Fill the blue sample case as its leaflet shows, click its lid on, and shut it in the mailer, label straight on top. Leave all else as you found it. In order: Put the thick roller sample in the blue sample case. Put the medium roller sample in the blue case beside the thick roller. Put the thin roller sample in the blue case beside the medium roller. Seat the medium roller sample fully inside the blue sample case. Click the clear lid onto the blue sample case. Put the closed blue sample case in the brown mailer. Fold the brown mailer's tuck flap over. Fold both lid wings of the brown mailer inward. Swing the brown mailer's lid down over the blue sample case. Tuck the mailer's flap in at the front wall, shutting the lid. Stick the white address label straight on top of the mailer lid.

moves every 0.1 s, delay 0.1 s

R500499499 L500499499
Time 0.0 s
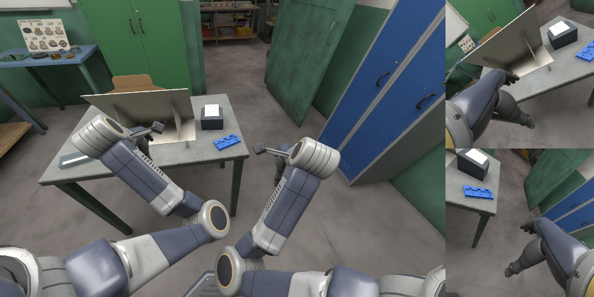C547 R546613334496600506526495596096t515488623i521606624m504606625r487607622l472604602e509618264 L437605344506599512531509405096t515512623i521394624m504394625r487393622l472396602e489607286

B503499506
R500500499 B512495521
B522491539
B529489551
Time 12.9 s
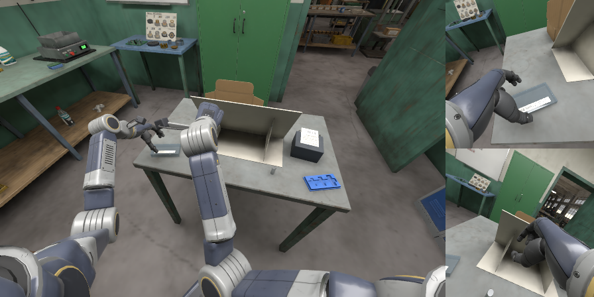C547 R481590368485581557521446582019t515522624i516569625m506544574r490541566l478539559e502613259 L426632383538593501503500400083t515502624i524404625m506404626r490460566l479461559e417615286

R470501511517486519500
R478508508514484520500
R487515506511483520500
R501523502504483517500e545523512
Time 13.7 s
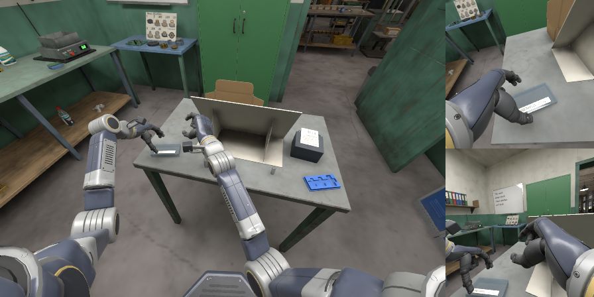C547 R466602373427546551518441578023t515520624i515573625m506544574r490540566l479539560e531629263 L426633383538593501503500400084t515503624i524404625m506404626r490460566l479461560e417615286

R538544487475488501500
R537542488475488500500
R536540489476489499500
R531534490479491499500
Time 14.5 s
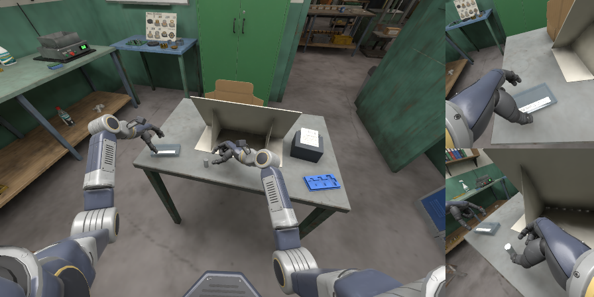C547 R491633363419558497494497600023t515520624i515573625m506544574r490540566l479539560e546631266 L426633383538593501503500400084t515503624i524404625m506404626r490460566l479461560e417615286

R502500499
L501499499
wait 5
R501499498
hold
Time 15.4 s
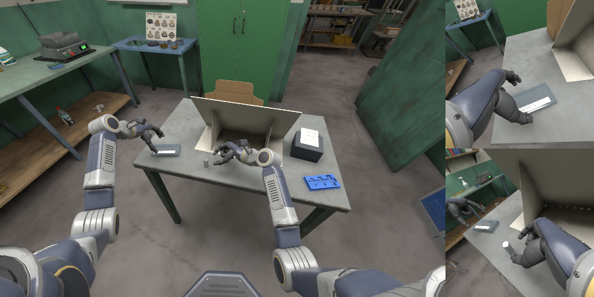C547 R492635363419559494492500600023t515520624i515573625m506544574r490540566l479539560e546631266 L426633383538593501503500400084t515503624i524404625m506404626r490460566l479461560e417615286

R501499498
hold
hold
R494505499 L505507499
R487510499 L509515499500499501500
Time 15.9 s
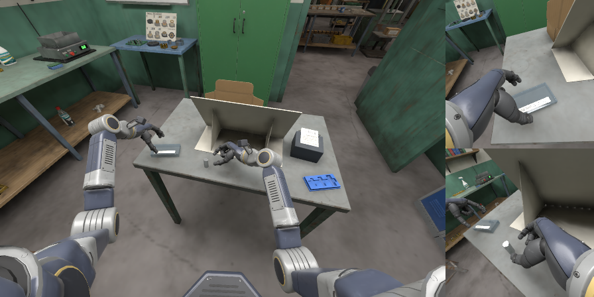C547 R492635363419559494492500600023t515520624i515573625m506544574r490540566l479539560e546631266 L426633383538593501503500400084t515503624i524404625m506404626r490460566l479461560e417615286

R484511499499500500500 L510519499
R485510499 L509517500
R486510498 L508517499
R488509498 L507514499
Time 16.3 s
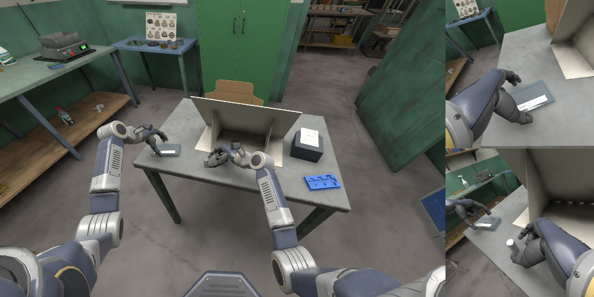C547 R486639362419559493492501600023t515520624i515573625m506544574r490540566l479539560e545631266 L429640383537593501504500400084t515503624i524404625m506404626r490460566l479461560e420618284

R493505498 L504508499
L502502499
L501499499501500500500
Rt500505500i500496500 Lt500495500i500505500m500504500
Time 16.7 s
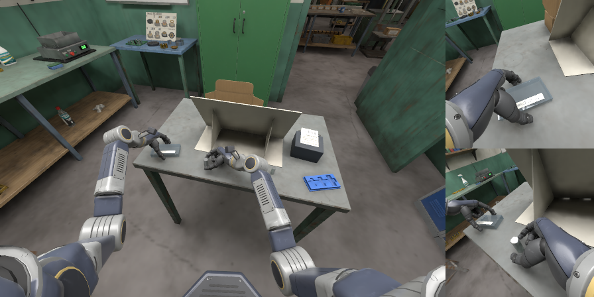C547 R482642362419559493492501600023t515520624i515573625m506544574r490540566l479539560e545631265 L431644383537593501504500400084t515503624i524404625m506404626r490460566l479461560e421619283

Rt500506500i500495500 Lt500487500i500513500m500512500
Rt500506500i500495500 Li500513500
Rt500505500i500495500 Lt500488500i500512500m500512500
Rt500504500i500495500 Lt500501500i499500500m500512500
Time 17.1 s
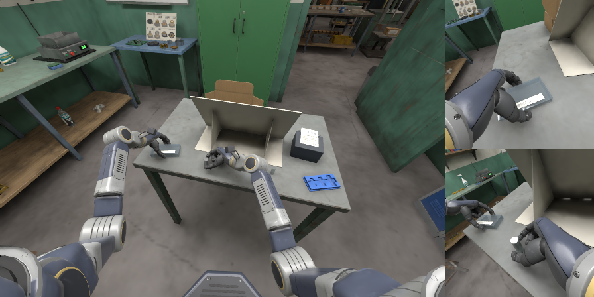C547 R482642362419559493492501600016t515525624i515569625m506544574r490540566l479539560e545631265 L431644384537593502504500400064t515493624i524414625m506413626r490460566l479461560e421620283

Rt500504500i500495500 Lt500496500i499502500m500501499
Rt500504500i500495500 Lt500489500i499503500m500501499r500500498l500500498
Rt500504500i500495500 Lt501482499i500506500m500501499r500500497
Rt500504500i500499500 Lt501485499m500504499l501500497
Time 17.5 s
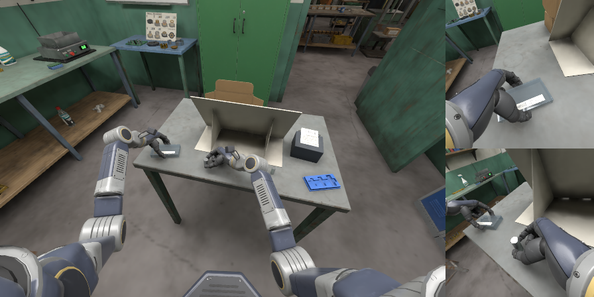C547 R482642362419559493492501600009t515530624i515564626m506544574r490540566l479539560e545631265 L431644384537593502504500400063t515493624i523416625m506415625r490460565l479461559e421620283

Rt500502499i500496499 Li500508500m500507499r500500497
Rt500507498i501492498m500500498r500500499l500500499 Lr500500497l501499498
Rt501511496i502487496m500500497r500500497l501500497 Ll500500498
Rt501513496i502486495m500500497 Lr500500497l500500498
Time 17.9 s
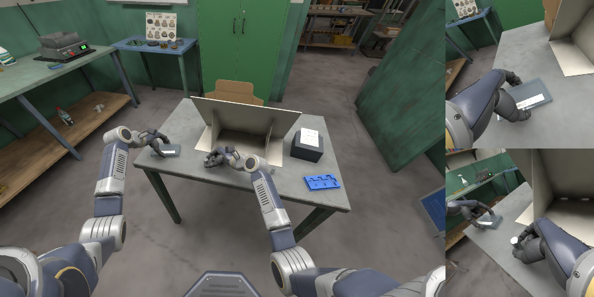C547 R482642362419559493492501600006t515532624i515562626m506544573r490540565l479539559e545631265 L431644384537593502504500400062t515492624i524416626m506415625r490460561l479460556e421620283

Rt501513496m500500497r500500497l501501497
Ri502487496m500500497r500500497l501500498 Lr500499497l500499498
Rm500500497r500500497l500500498
Rm500500497r500500497l500500498
R501497499 L501497499r499499498l500499498
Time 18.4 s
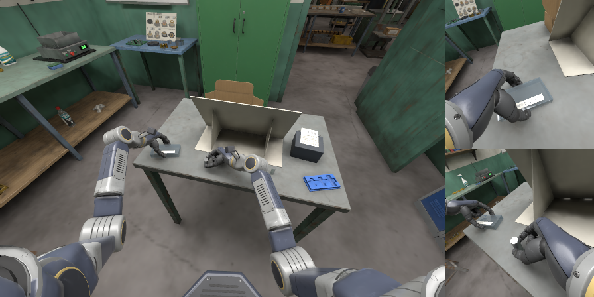C547 R482642362419559493492501600006t515532624i515561625m506544569r490540561l479540555e545631265 L431644383537593502504500400062t515492624i524416626m506415625r491459558l479459553e421620283

R500487498501501500500m500500497r500501497l500501498 L500487498
R499477496501502498500 L497476495500499500500
R495474488502507492500t502513496m500500497l500501498 L488471482500496500500r500498499
R491476480503513486500m500500497r499501498l500501498 L479472469500493500500
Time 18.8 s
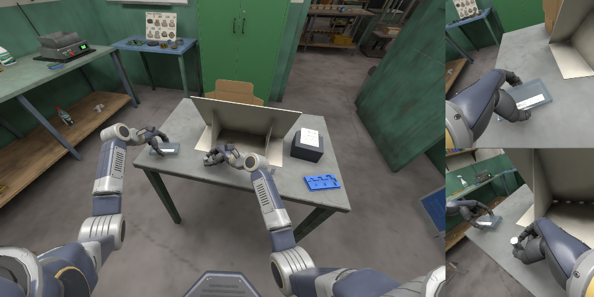C547 R482637361420560495494500600006t514532624i515562625m506544566r491541558l479541553e544631265 L430639383537593502505500400062t515492624i524416626m506415625r490458556l478458551e420619283

R488478474503517482500 L472474459500491500500
R489479473502518480500 L468474453500489500500
R493479475499519479500m500501499r500502499 L466475452499489500500
R498478478496519479500 L466475453499489500500
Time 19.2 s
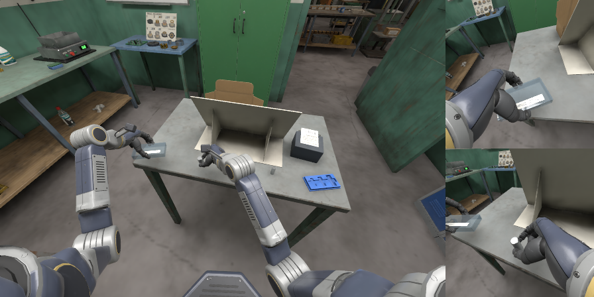C547 R478629353439578514516495599006t515532624i515562625m506544563r490542556l478542551e541632262 L419628367536593508519501402062t515492624i524416626m506415625r490457555l478458551e419624274

R502477480493517479500 L468476454499489500500
R505477481489515479500 L471478457499490500500e491501486
R509477483485513479500 L476482465499493500500
R513477486483511480500 L483487475499495500500
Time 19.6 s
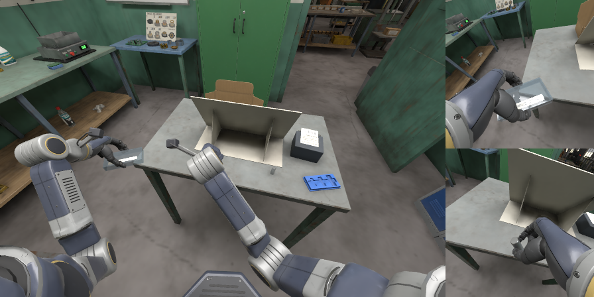C547 R480620344470594517540496592006t515532624i515562625m506545562r490543556l478542551e529625271 L404617348534593514535501406062t515492624i524416626m506415625r490457555l478458551e417626267

R514480491485508483500e467473514 L492492486
R514485495487504487500e458478493 L498496494500499500500
R513489495487502489500e455478482 L499498497
R516489495486501487500e458474484 L499498497
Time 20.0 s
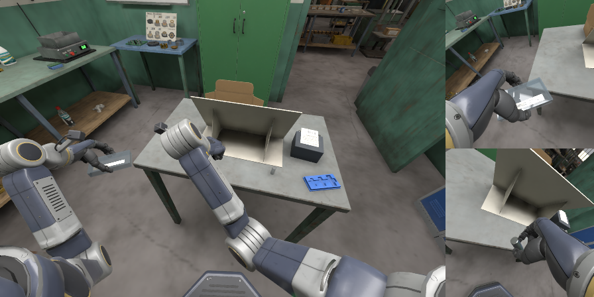C547 R486612340495600499551504586006t515532624i515562625m506545562r490543556l478542551e514614276 L400614341534593515539501408062t515492624i524416626m506415625r490457555l478458551e415625265

R522488497483498484500e463468490
R527489499481494481500e471468496 Lt502486499i499508499
R529493503483489481500e482476499
R529498505487484481500e491489497
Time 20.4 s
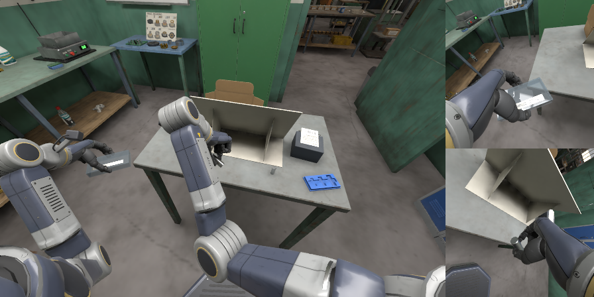C547 R495608338513597478552512585006t515532624i515562625m506545562r490543556l478542551e498602272 L399614341534593515540501408062t515492624i524416626m506415625r490457555l478458551e415625265

R527503506492481483500e496501492
R523505506496482486500e500508490
R517505505499486490500e504511493
R511503503500491494500e505509496
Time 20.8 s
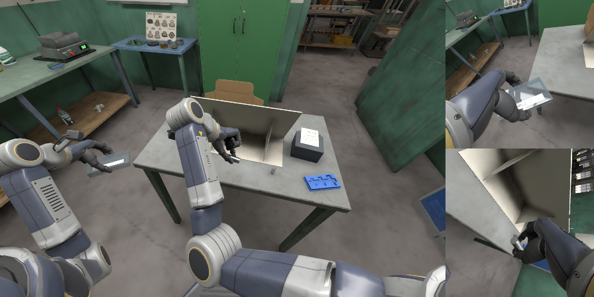C547 R508608341546583470532515593006t515532624i515562625m506545562r490543556l478542551e496601269 L399614341534593515539500408061t516492624i524416625m506415625r490457555l478458551e415625265

R506501501500495497500
hold
R501500499500499499500
hold
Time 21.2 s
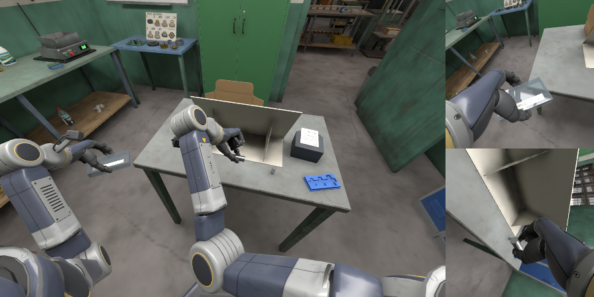C547 R512609342554580475525514596006t515532624i515562625m506545562r490543556l478542551e497603267 L399614341534593515539501408061t516492624i524416625m506415625r490457555l478458551e415625265

hold
hold
B500498501
B499492504
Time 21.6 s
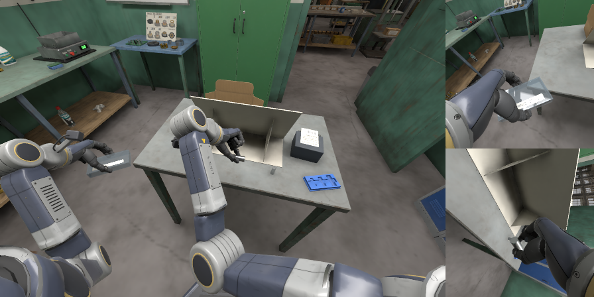C547 R512609342555580475524514596006t515532624i515562625m506545562r490543556l478542551e497604267 L399614341534593515539500408061t516492624i524416625m506415625r490457555l478458551e415625265

B497482509
Lt500486499 B496472514
B495462518
B494454522
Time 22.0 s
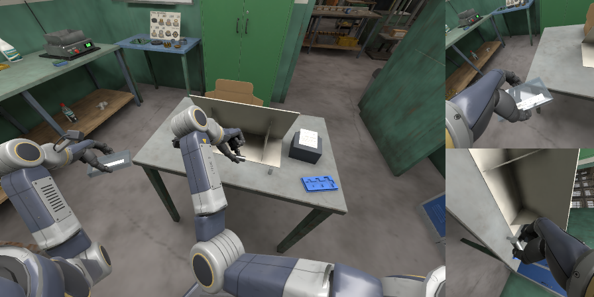C547 R513609342555580475524514596006t515532624i515562625m506545562r490543556l478542551e497604267 L400614341534593515539500408061t516492624i524416625m506415625r490457555l478458551e415625266

R502499499 B493447525
B493441528
B493437531
B493435532
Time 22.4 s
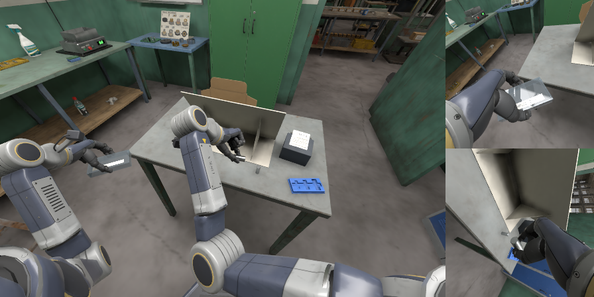C547 R512609342555580475524514596006t515532624i515562625m506545562r490543556l478542551e495604268 L400614341534593515539500408061t515492624i524416625m506415625r490457555l478458551e413625267

B492433532
B492433532
L501499499 B493435532
B493439530
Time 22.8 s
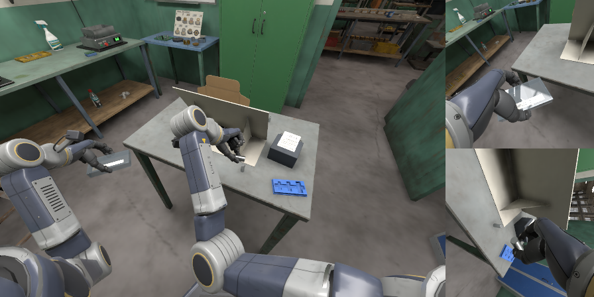C547 R512609342554580475524514596006t515532624i515562625m506545562r490543556l478542551e494604268 L399614341534593515539501408061t515492624i524416625m506415625r490457555l478458551e412625267

B493444527
B494450524
B495458521
B496467516
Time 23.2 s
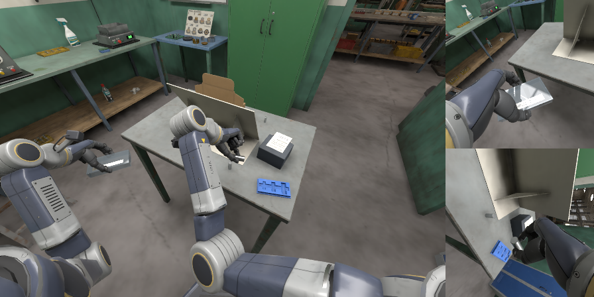C547 R511609342554580475524514596006t515532624i515562625m506545562r490543556l478542551e494604268 L399614341534593515540501408061t515492624i524416625m506415625r490457555l478458551e413625266

B497476512
B498485507
hold
B499497503
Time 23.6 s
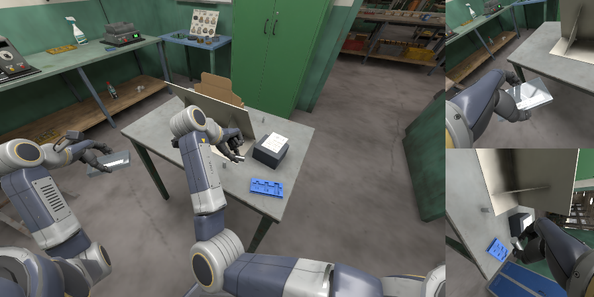C547 R511609342554580475524514596006t515532624i515562625m506545562r490543556l478542551e496604268 L399614341534593515540501408061t515492624i524416625m506415625r490457555l478458551e414625265

B498493508
B497487513
B496482517
B496477522
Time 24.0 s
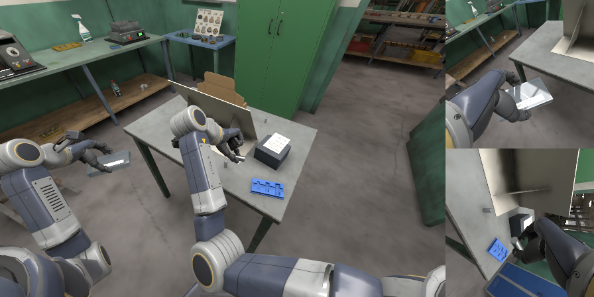C547 R512609342555580475524514596006t515532624i515562625m506545562r490543556l478542551e498604267 L400614341534593515540500408061t515492624i524416625m506415625r490457555l478458551e416625266

B495472527
B494468531
B494464535
B493460540
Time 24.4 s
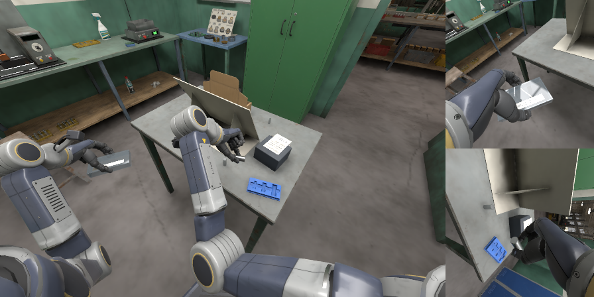C547 R512609342555580475524514596006t515532624i515562625m506545562r490543556l478542551e496604268 L400614341534593515539500408061t515492624i524416625m506415625r490457555l478458551e414625266

B492455544
B492451548
B492448551
B491445554
